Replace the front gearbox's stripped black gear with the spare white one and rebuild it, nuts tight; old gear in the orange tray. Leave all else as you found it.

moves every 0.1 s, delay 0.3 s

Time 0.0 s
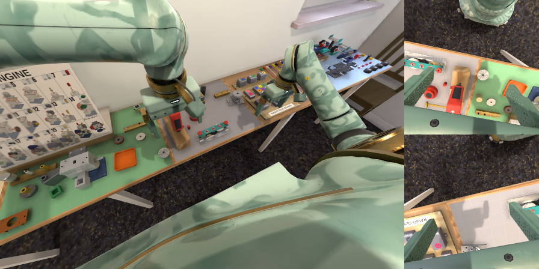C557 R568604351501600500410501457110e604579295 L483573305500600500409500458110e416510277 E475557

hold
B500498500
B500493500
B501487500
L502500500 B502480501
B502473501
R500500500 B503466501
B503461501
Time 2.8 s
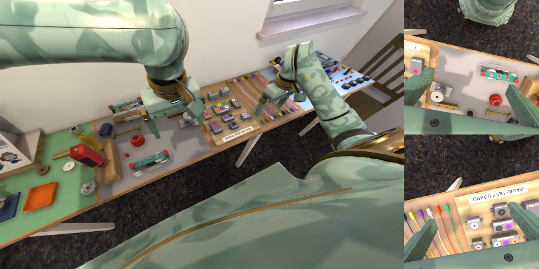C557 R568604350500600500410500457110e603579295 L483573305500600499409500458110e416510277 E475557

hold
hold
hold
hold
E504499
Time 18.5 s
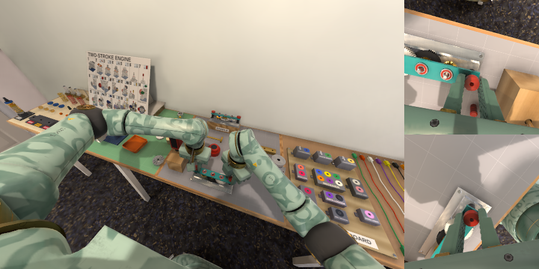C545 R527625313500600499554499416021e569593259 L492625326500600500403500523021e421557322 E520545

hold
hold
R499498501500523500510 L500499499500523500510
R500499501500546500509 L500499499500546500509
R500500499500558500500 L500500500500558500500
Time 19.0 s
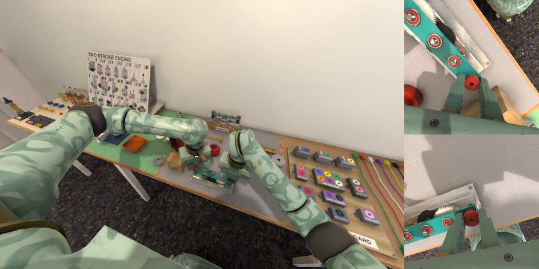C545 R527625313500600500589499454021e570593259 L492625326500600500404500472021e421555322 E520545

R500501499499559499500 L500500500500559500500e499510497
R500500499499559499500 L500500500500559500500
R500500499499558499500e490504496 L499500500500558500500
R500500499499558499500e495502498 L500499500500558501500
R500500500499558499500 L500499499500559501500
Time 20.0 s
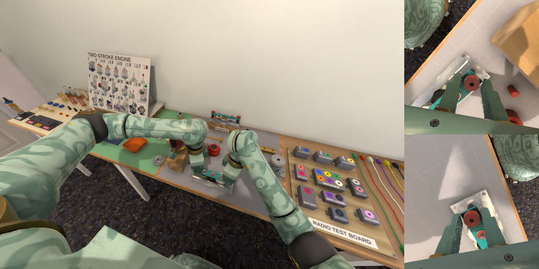C545 R527625314500600500437500422030e560598256 L492625326500600500492500600030e420561321 E520545

R500499500501442501500 L500499500500442500500
R500498500501441500500 L500499500501441500500
R499498500501441500500 L500499500501441500500
R499498500501441501500e507495504 L500499500501441500500
R499498500502442501500e502500500 L500499500501442500500
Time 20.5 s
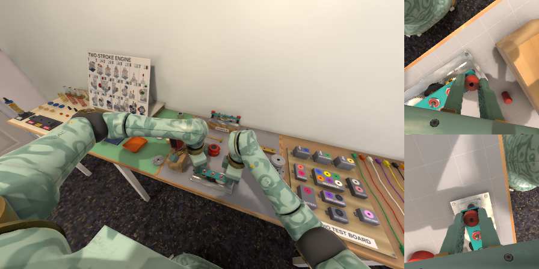C545 R527625314500600500473500404022e565596258 L492625326500600499452501588021e420559321 E520545

R499498500502442501500e500501499 L500499500501443500500
R499498500502450501510e498502498 L500499500501450500510
R499499500501488501509 L500499500501488500509
R500499500500530500500 L500499500501530500500
R500501499499554500500 L500500499500554500500
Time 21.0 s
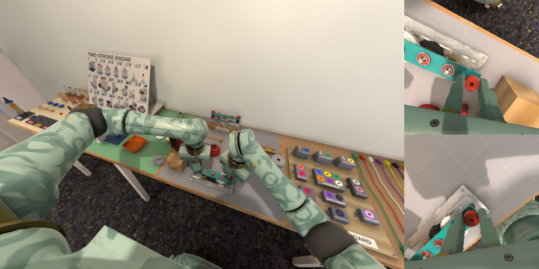C545 R527625314501600499571499429022e569593260 L492625326500600499400500502021e421556322 E520545

R500500499500558499500 L500500499500558500500
R500500499500558499500 L500500499500558500500e499510497
R500500500499559499500 L500499500500559501500
R500500500499559499500 L499500499500559501500
R500499500499558499500 L500500500500559500500
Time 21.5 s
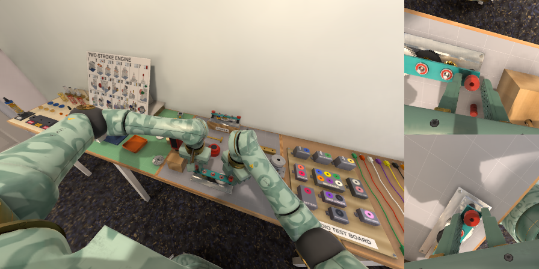C545 R527625314500600500536500407031e563597257 L492625326500600500409500542030e420557322 E520545

R501499500499557499500 L500500500500558500500
R500500500500550499469e503499501 L500500499500550501470
R500500500500513500500 L500499499500512500500
R500499499501470501500 L500499500500470500500
R500499499501446501500e516493506 L500499500500446500500
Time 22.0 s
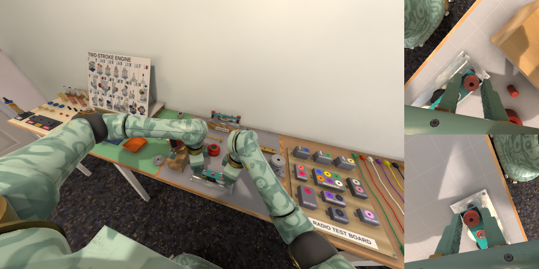C545 R527625314500600500437500422031e560598256 L492625326500600500492500600030e420561321 E520545

R500499500501441501500 L500499500500442500500
R500499500501440500500 L500499500500441500500
R500499500501440500500 L500499500501441499500
R500499500501441500500e508495503 L500499500501442499500
R500499500502441501500e502499500 L500499500500442500500
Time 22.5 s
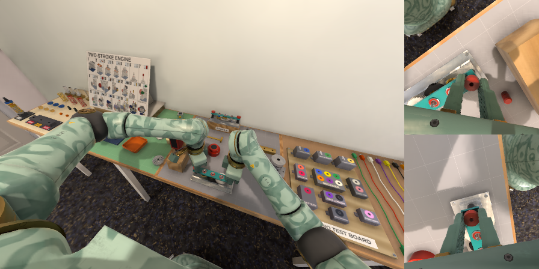C545 R527625314500600500473500404021e566596258 L492625326500600499452500588021e420559321 E520545

R499499500502441501500e500501499 L500499500500442500500
R499499500502449501510e498502498 L500499500500449500510
R499499500501488501509 L500499500500488500509
R499499500500531501500 L500499500500531500500
R500500499499553500500 L500500499500553500500
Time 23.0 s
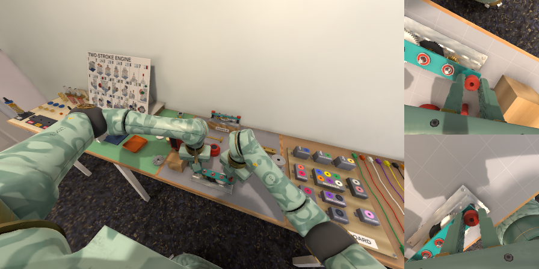C545 R527625314501600499570499429021e569593260 L492625326500600500400500503021e421556322 E520545

R500500499499558499500 L500500499500558500500
R501501499499558499500 L500500499500558500500e499509497
R500500500500558499500e489505495 L500500500500559500500
R500500500499557499500e496502499 L499500499500558500500
R500499500499559499500 L500499499500558501500
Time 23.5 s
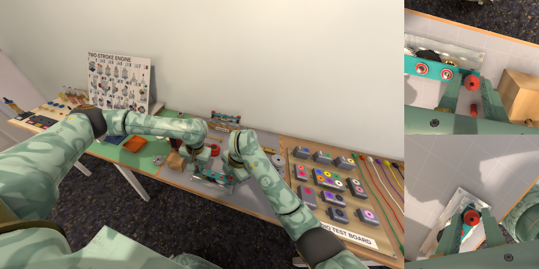C545 R527625314500600500536500407030e563597257 L492625326500600499410500543030e421557322 E520545

R500499500499558499500 L500500499500558501500
R500499500500550499470 L500500500500550500469
R500500500500512500500e508496503 L500499500500512500500
R499499499500470500500 L500499500500470500500
R500499500501446500500 L500499500500446500500
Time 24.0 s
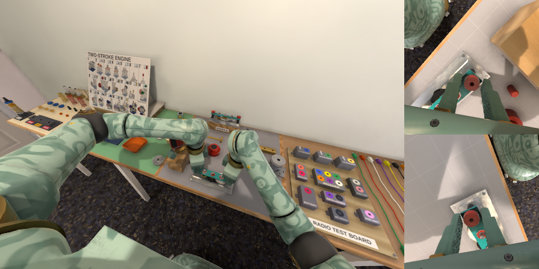C545 R527624314500600500437500422030e560598256 L492624326500600499492500600030e420561321 E520545

R500499500501441501500 L500499500501441500500
R499499500501441501500 L500499500501442499500
R499499500501441500500 L500499500501442499500
R499499500501441500500e508495504 L500499499501441500500
R499499500501441501500e503499501 L500499499500441500500
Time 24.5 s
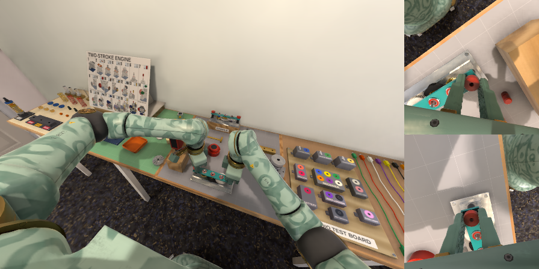C545 R527625314500600500473500404021e565596258 L492625326500600499452500588021e420559321 E520545

R499499500502442501500e501501499 L500499499500442499500
R499499500502446501500e499501498 L500499499501446499500
R499499500502466501500 L500499500501465500500
R499499500501486501500 L500499500500486500500
hold
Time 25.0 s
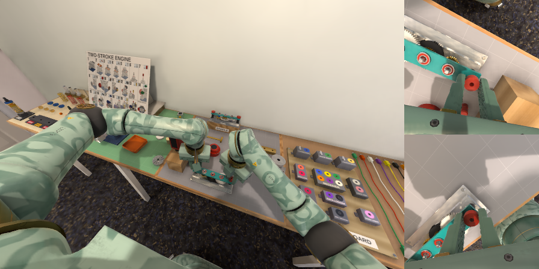C545 R527625313501600499571499429021e569593260 L492625326500600500400500502021e421556322 E520545

hold
R499499500500524501510 L500499499500523500510
R499499500500547501509 L500499499500547500509
R500500499500558500500 L500499499500558500500
R500500499499558499500 L500500500499558500500e499509497
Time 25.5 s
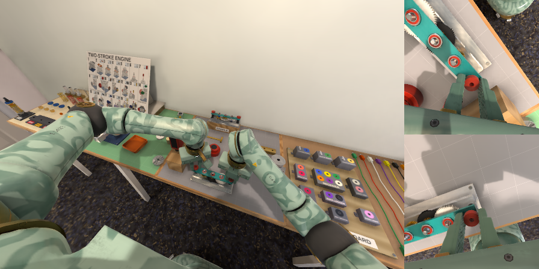C545 R527625314501600500589499455021e569593260 L492625326500600500404500471021e421555323 E520545

R500500500499558499500 L500500500499558501500
R500500500499557499500e490505496 L500500500500558501500
R500500499499558499500 L500500499500558500500
R500500500499558499500 L500500499500558500500
R500500500500558499500 L499499500500558500500
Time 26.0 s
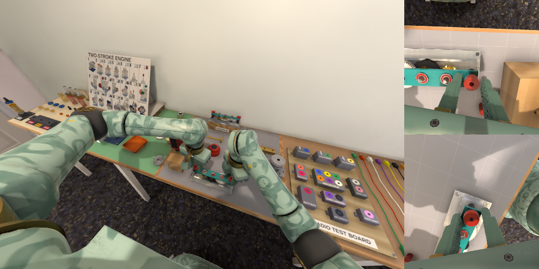C545 R527625314500600500515500401030e562598256 L492625326500600499421500561030e420558321 E520545

R501500500500551499469e504499501 L500499499500551500470
R500499500500512500500 L500499499500512500500
R500499500500469501500 L500500500500469500500
R500498500501446501500e516492507 L500500500500446500500
R499498500501441501500 L500500500501441500500
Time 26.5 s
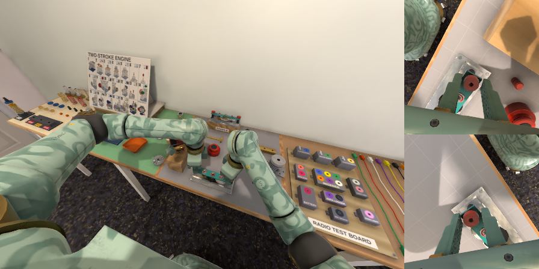C545 R527625314500600500424500435025e560598256 L492624326500600499509501600022e420561321 E520545

R499498500501441501500 L500500500501442500500
R499498500501442501500 L500500500500442500500
R499498500501442501500e506495503 L500500500501442500500
R499498500501442501500e502499501 L500500500501442500500
R499498500501441501500e500500500 L500500500501441500500
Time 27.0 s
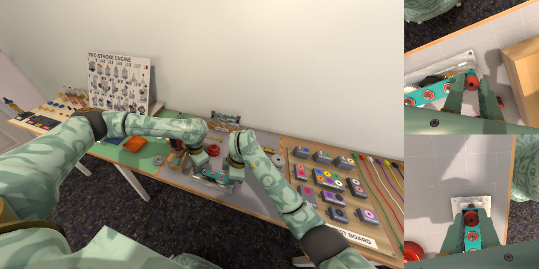C545 R527625314500600500495500400021e567595259 L492624326500600499435500576021e420558322 E520545

R499498500501450501510e499502499 L500500500500450500510
R499498500501488501509 L500500500500488500509
R499498500501531501500 L500499500500530500500
R500500499500554500500 L500499499501554500500
R501501499499558499500 L500500499500558500500
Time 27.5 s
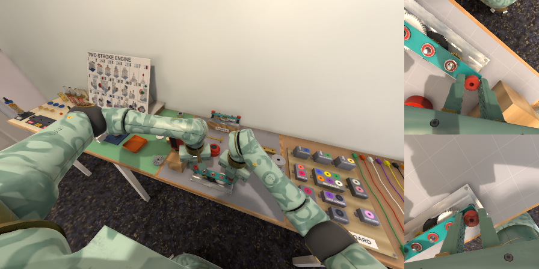C545 R527625314501600499582499442023e569593260 L492624326500600499401500485031e421555322 E520545

R501501499499558499500 L500500500500558500500
R500500500499558499500 L500499500500558500500
R500499500499558499500 L500499499500559501500e499509497
R500499500499558499500 L500500499500559501500
R500500500499559499500 L500500500500559500500
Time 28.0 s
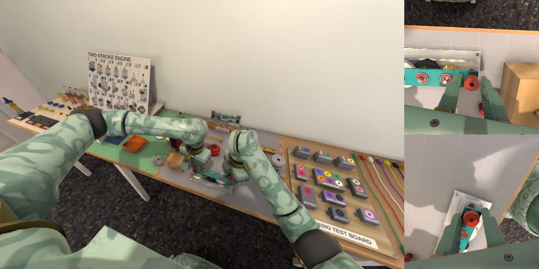C545 R527624314500600500515500401030e562598256 L492624326500600499420501560030e420557322 E520545

R500500500500550499470e503499501 L500500500500550500469
R500499500500511500500 L500499500500511500500
R500499500501470501500 L500500500500470500500
R500499499501446501500e516492506 L500500500501446500500
R500499500501441501500 L500500500501442500500
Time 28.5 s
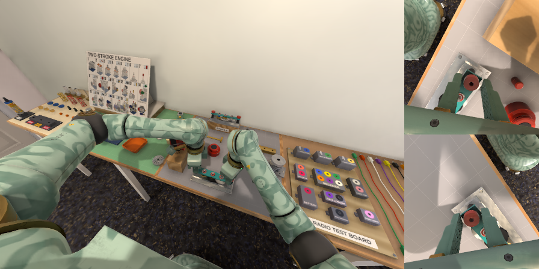C545 R527624314500600500425500434028e561598256 L492624326500600499509501600021e420561320 E520545

R500499500501441500500 L500500500500442500500
R500499500501441500500 L500500500500442500500
R500499500501441500500e506496503 L500500499500442500500
R500499500502442501500e501500500 L500500499501442499500
R499499500502442501500e501501499 L500500499501442499500
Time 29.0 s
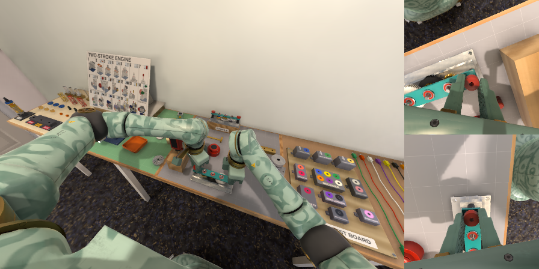C545 R527625314500600500494500400022e567594259 L492624326500600500434500575021e420559322 E520545

R499499500502449501510e499502499 L500500500500449500510
R500499500501488501509 L500500499500488500509
R500499500501531500500 L500499500500531500500
R500500499500554500500 L500499499500554500500
R500500499499559500500 L500499500500559500500
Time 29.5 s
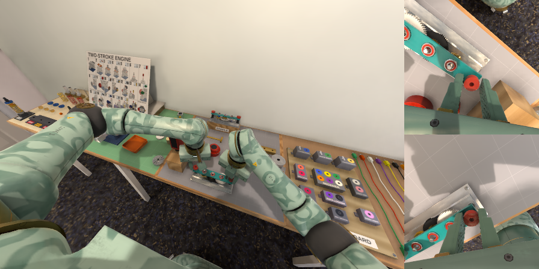C545 R527625314501600499582499443023e569593260 L492624326500600500401500485031e421556322 E520545

R500500500499559499500 L500500500500559500500
R500500500499557499500 L500500500500558500500
R500500500499558499500 L500500499500558500500
R500500499499558499500 L500499499500558501500
R500499500499558499500 L500499500500558501500
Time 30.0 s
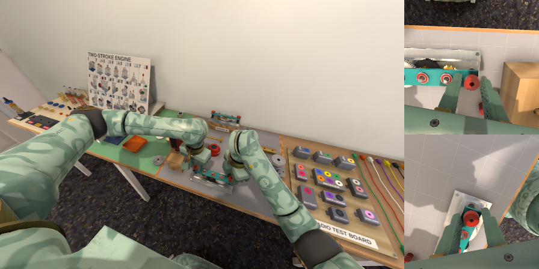C545 R527624314500600500515500401031e562597256 L492624326500600500420500561030e420558322 E520545

R500499500500550499469 L500500500500550500470e500508497
R499499500500512500500e507496503 L500500499500512500500
R499500499500469501500 L499500500500470500500
R500499500501446501500 L500500500500447500500
R500499500501441500500 L500500500500441500500
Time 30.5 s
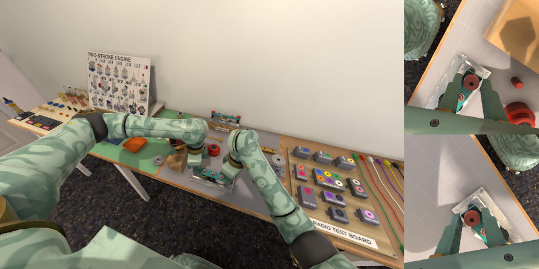C545 R527624314500600500424500435031e560598256 L492624326500600500509500600021e420561321 E520545

R500499500501440500500e517490508 L500500499500441500500
R499499500501441501500 L500500499501442499500
R499499500501441501500e506496503 L500500499501441499500
R499499500501442501500e500500499 L500500499500442500500
R499499500502442501500e499501499 L500500499500442500500
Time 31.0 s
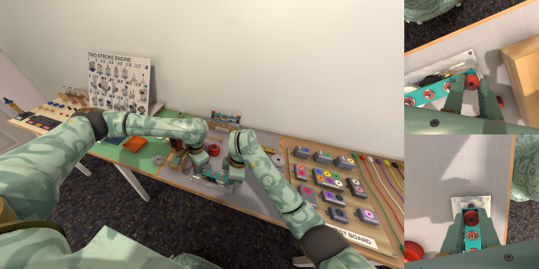C545 R527625314500600500494500400021e567594259 L492624326500600499435500576021e420559322 E520545

R499499500502446501500e499501499 L500500499500446500500
R499499500501466501500 L500500499500465500500
R499499500501486501500
hold
hold
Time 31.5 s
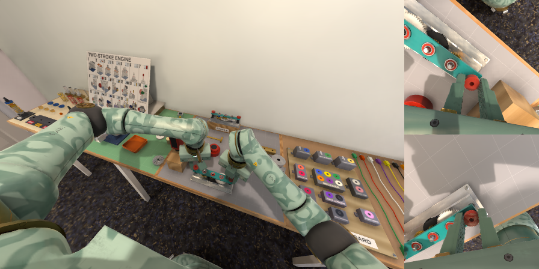C545 R527625314501600499583499444021e569593260 L492624326500600500401500484021e421555322 E520545

R499499500501524501510 L500500499500523500510
R499499500500547500509 L500500499500547500509
R500500499500558500500 L500499499500559500500
R501500500499559499500 L500499500500559500500
R500501499499558499500 L500500500500558501500
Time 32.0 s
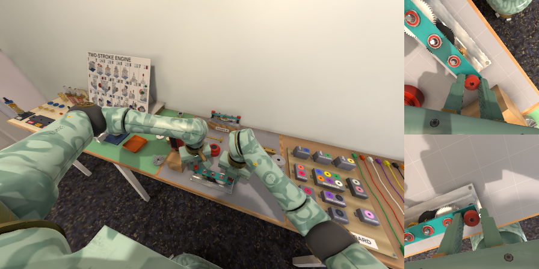C545 R527624314500600500584499445031e569593259 L492624326500600500402500481029e421555322 E520545

R500500500499558499500e490505496 L500500500500558501500
R500500500500557499500 L500499499500558500500
R500499500499558499500 L500499500500558500500e499509497
R500499499499558499500 L500500500500558500500
R501500500499550499470e504498501 L500500500500551501470
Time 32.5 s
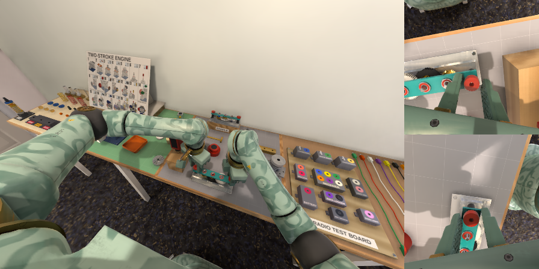C545 R527624314500600500494500400030e561598256 L492624326500600500435500576030e421558322 E520545

R500500500500512500500 L500499500500513500500
R500499500501469501500e512495504 L500499500500469500500
R499499500501446501500 L500499500500446500500
R499499500501442501500 L500499500500442500500
R499499500501441501500 L500499500501441500500
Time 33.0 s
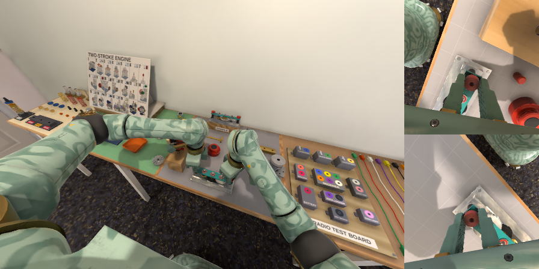C545 R527624314500600500425500434021e561597257 L492624326500600500509500600021e420561321 E520545

R499499500501442501500 L500499500501442500500
R499499500502441501500e507496503 L500499500501441499500
R499499500502442501500e502499500 L500499500501442499500
R499499500502442501500e499502498 L500499500500442500500
R499499500502450501510e498503498 L500499500500450500510
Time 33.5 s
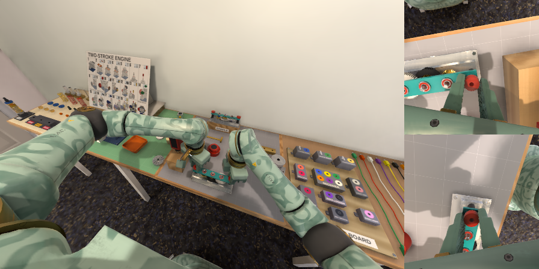C545 R527624314500600499516499401021e569593260 L492624326500600500420500560021e420558322 E520545

R499499500501488501509 L500499500500488500509
R500499500500531500500 L500499500500531500500
R500500499500554500500 L500500499500553500500
R500500499500558499500 L499500499500558500500
R500500499499558499500 L499500499500558500500
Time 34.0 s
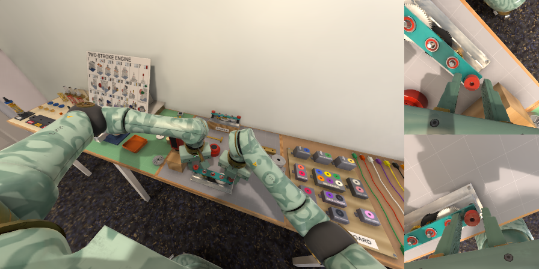C545 R527624314500600500581500442030e568593259 L492624326500600500401500486030e421555322 E520545

R500500500499559499500 L500500499500559500500
R500500500499558499500 L500500499500558500500
R500500500499557499500 L501499500500558501500e500509497
R500500500500557499500 L500499500500558501500
R500500499500551500470e503499500 L500500499500551500470
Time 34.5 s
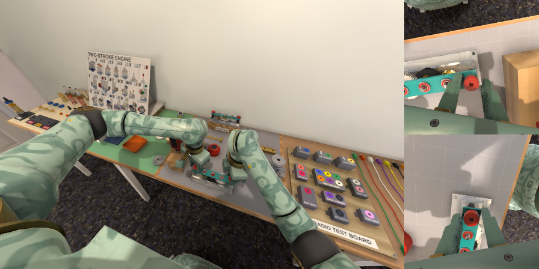C545 R527624314500600500493500400030e561598256 L492624326500600500435500576030e420558321 E520545

R500499499500512500500 L500500499500512500500
R501499500500469500500 L500500500500469500500
R500499500501446501500 L500500500500446500500
R499498500501442501500e517491507 L500500500501441500500
R499498500501441501500 L500500500501441500500
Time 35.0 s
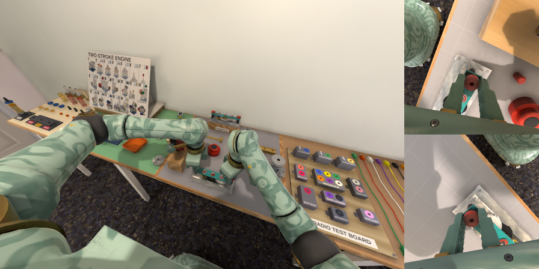C545 R527625314500600500425500434021e562597256 L492624326500600500509500600021e420561321 E520545

R499498500501441501500e512493506 L500500500500442499500
R499498500501441501500e505497503 L500500500501442499500
R499498500501442501500e502499501 L500500500501441500500
R499498500502443501500e499500499 L500500500500442499500
R499498500502449501510e498501498 L500500500500449499510
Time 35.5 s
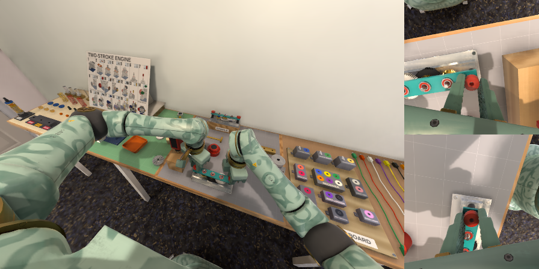C545 R527625314500600500516500401021e569593259 L492624326500600499421500561021e420558322 E520545

R499498500501488501509 L500500500501488500509
R500499500500531500500 L500500499500530500500
R501501499499554499500 L500499499500554500500
R500501499499558499500 L499499499500558500500
R500500499499558499500 L500500500500558500500
